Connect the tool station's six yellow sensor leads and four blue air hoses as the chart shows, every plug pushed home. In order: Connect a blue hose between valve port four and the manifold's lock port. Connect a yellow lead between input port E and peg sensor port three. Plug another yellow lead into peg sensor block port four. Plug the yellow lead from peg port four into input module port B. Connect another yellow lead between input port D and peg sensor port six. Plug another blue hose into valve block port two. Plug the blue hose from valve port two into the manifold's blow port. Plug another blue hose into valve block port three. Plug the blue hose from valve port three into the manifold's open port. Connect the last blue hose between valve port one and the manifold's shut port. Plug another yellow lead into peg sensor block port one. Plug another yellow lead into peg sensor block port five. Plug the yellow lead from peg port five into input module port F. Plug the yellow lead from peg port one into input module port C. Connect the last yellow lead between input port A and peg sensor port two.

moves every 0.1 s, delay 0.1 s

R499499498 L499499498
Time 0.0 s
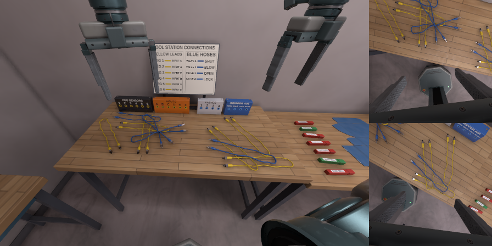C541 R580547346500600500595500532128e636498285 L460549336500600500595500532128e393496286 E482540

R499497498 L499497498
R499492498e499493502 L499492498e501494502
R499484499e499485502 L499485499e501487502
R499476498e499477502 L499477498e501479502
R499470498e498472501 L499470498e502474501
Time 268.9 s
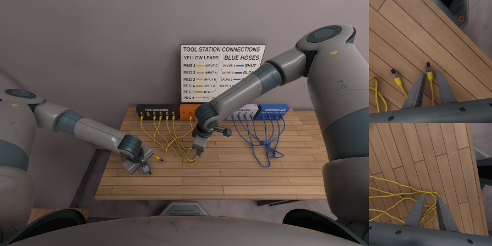C553 R519650317500600500459500409030e589539334 L448676302500600500436500423030e374571314 E500552

hold
hold
hold
L500499499500500500470
hold
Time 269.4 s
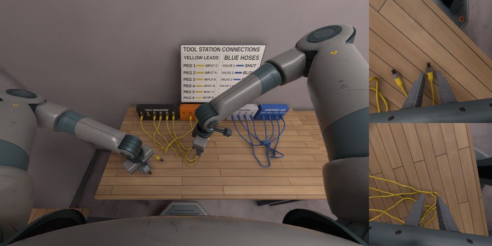C553 R519650317500600500459500409030e589539334 L449676302500600500436500423030e374571314 E500552

hold
hold
L501491499
L501477499
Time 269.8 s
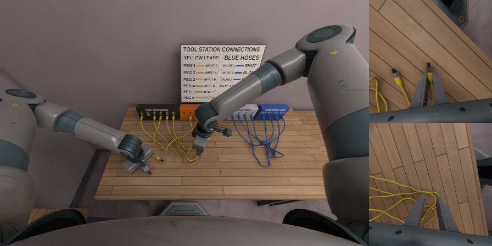C553 R519650317500600500459500409030e589539334 L448676302500600500436500423012e374571314 E500552

R496500499 L497457499500497500500
R489501499 L490440499500492500500
R472503499500501500500 L476439501500481500500e466455475
R449506500 L457453505500466500500e450463454
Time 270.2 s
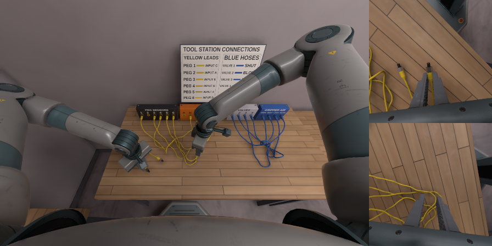C553 R516650317500600500459500409030e585540335 L446662303500600500440501420012e367559310 E500552

R430509501500502500500 L441470504500454500500e441476435
R420511501 L432483497499447500500
R417511501500502501500 L429489492500445501500
R419511501 L431491492500445501500
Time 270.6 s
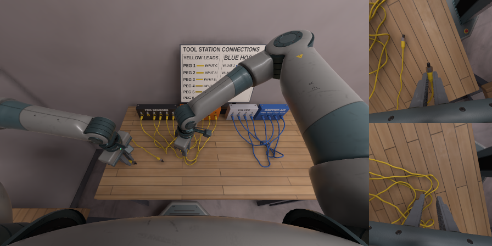C553 R495654318501600500458500409030e562546339 L428651303501600500488500401012e347553285 E500552

R427509500501502501500 L438491495500450501500
R440507500 L450492498500459501500
R458505500e461510495 L465495499500471501500
Re479505497 L481497499500484501500
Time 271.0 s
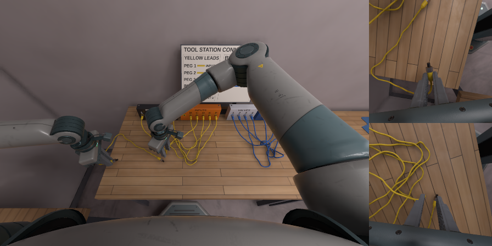C553 R471657319501600500456500410030e543551338 L408649302501600500542500409012e338554262 E500552

R492501500
R499500500500500501500
hold
R501499499
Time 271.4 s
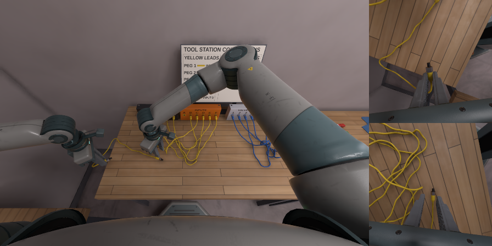C553 R467657319500600500456500410030e540552337 L405649302500600500550500414012e337554259 E500552

hold
R500500499
R494508499500497500500
R487520499500493500500
